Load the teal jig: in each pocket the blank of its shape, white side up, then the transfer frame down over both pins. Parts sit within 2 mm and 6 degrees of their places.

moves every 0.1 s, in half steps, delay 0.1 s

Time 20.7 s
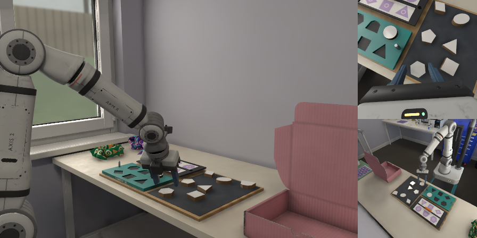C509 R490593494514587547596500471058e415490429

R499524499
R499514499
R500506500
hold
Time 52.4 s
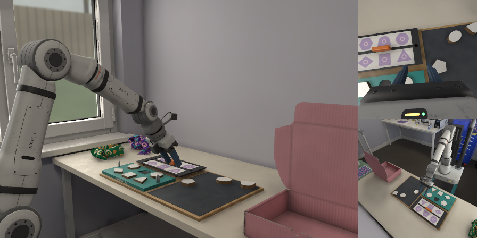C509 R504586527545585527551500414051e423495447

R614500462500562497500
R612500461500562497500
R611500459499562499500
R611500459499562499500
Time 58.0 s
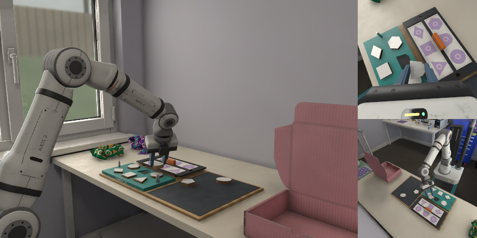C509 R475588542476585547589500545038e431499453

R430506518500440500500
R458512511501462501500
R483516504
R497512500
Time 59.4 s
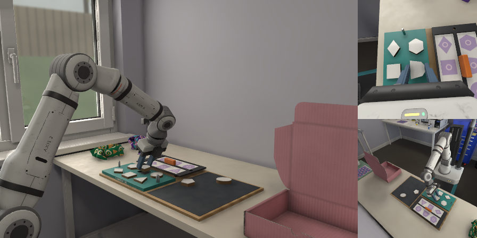C509 R466594544464585538573500568038e432502458

R500512500
R500510500
hold
hold
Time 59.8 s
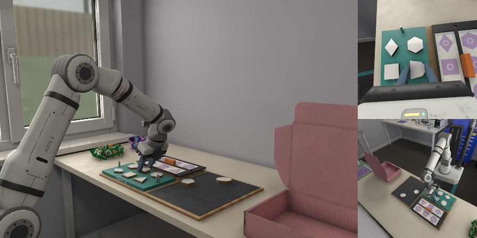C509 R466595544464585538573500568038e433502459

hold
R500500500500500500510
R500500500500500500509
hold
hold
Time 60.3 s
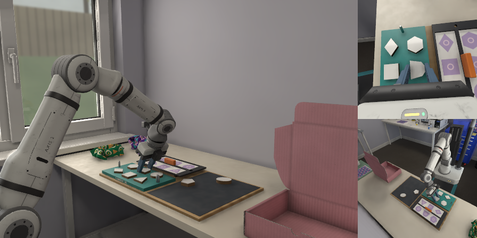C509 R466596544464585538573500568047e433502459

hold
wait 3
R500484500
R501468501500504500500
R506452508500516500500
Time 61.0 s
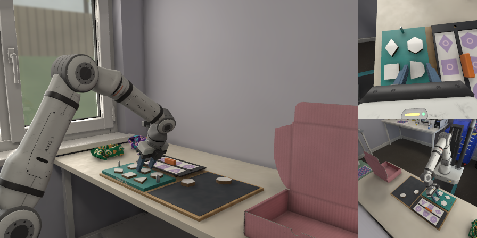C509 R466593545464585538574500568047e432501458

R517448517500530500529
R527462527499548499500
R535486533499560499500
R538500536499566499500
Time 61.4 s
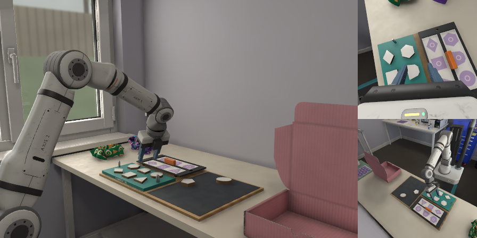C509 R471585549478586547591500542062e429499455

R539502535500568497500
R537500533500568497500
R539498532499568499500
R539498532497566500500
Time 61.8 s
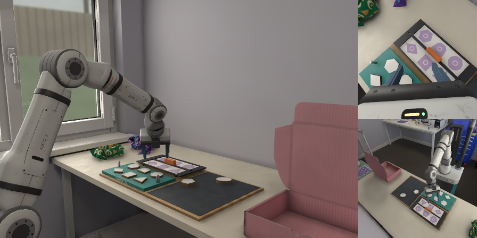C509 R479586556502586550600500495076e427499457

R539500532499568499500
R537500530499568499500
R536498529500568500500
R536500526499566501500
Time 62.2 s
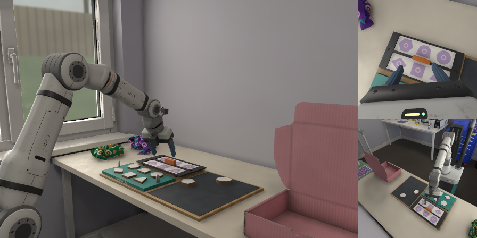C509 R487586563527587541584500445076e426502463

R533504524500562500500
R522510514500540500500
R509514505500518500500
R503510500
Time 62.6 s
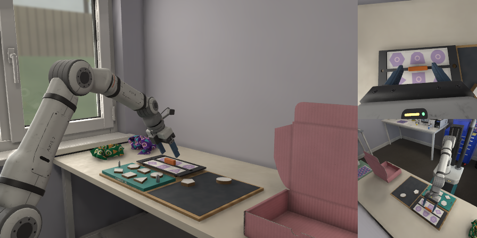C509 R491587566535588533568500427076e427505469

hold
hold
hold
hold
R499512499
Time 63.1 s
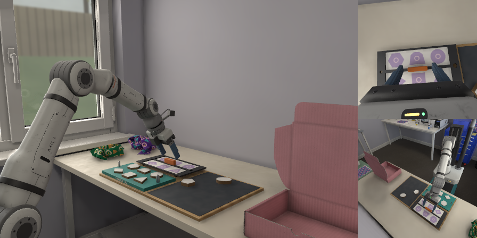C509 R491588566536588533568500427076e427505470

R499524499500498500500
R499532499
R500528500
R499518499
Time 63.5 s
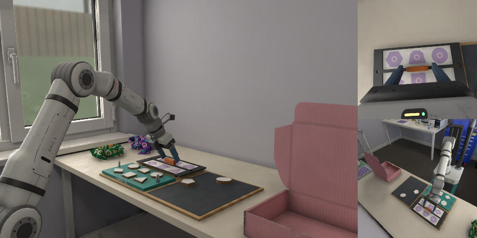C509 R491594566535588533569500427076e428506471

hold
hold
R500498500500500500476
hold
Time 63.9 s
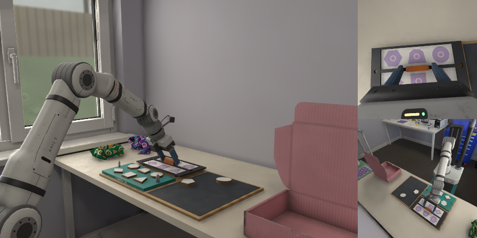C509 R490595566535588533569500427076e428507471

hold
R500500500
hold
hold
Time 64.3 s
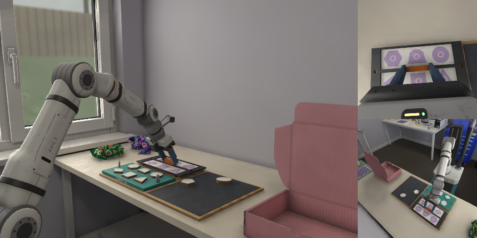C509 R490595566535588533569500427059e428507471

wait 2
R500486500
R499470499
R487450488
R470442473
R449458452
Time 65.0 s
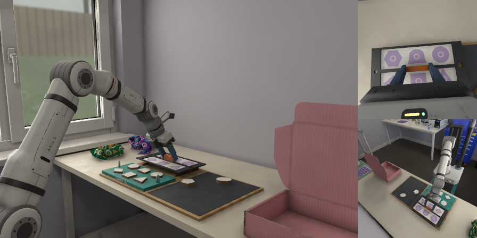C509 R489588564535588533569500427059e425503467

R431482436
R422496428
R424498429
R436498440
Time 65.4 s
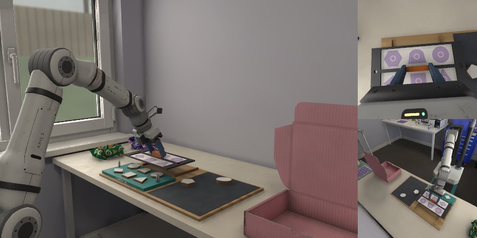C509 R475584551536587533569500427059e416495453

R452498455
R472502475
R488504489
hold
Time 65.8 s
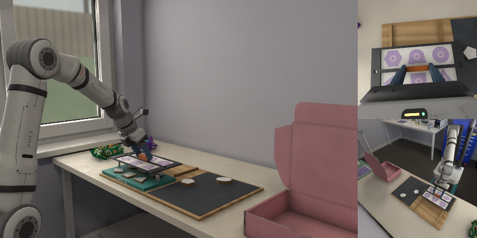C509 R466584543535588533569500427059e412493447

hold
hold
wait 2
R489500488
R477502477
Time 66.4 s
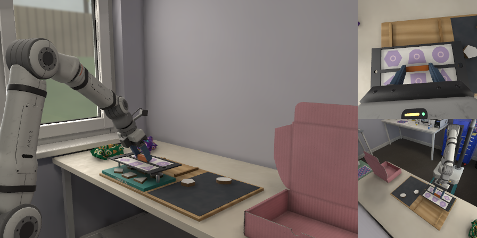C509 R466584543535588533569500427059e411493446

R471500472
R474502475
R483508483
R493512493
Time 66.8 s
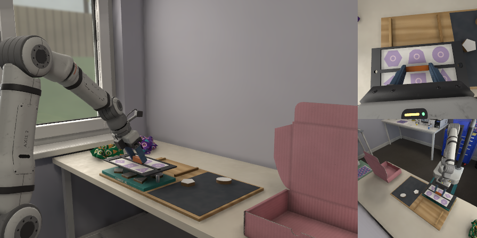C509 R461585538535587533569500427059e409491441

R499516499
R500516500
R500516500
R500518500
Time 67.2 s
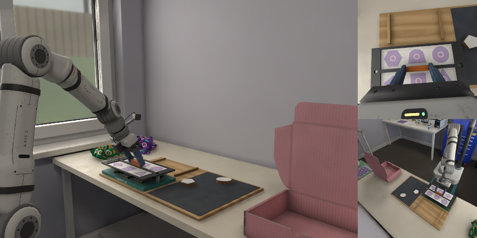C509 R460588538535588533569500427059e409492443

R499520499
R500520500
hold
R500502500
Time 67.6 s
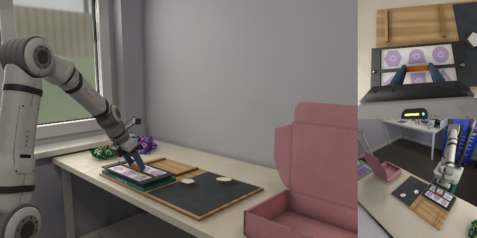C509 R460592538535588533569499427059e410492444

hold
hold
R500500500500500500515
hold
hold
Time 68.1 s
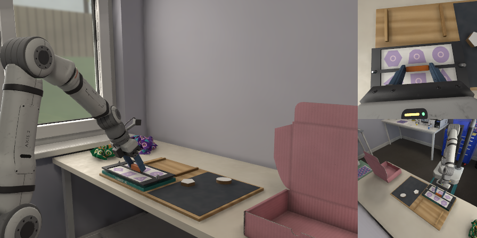C509 R460592538535588533569500427072e410492444

hold
R500494500
R500482500
R499462499
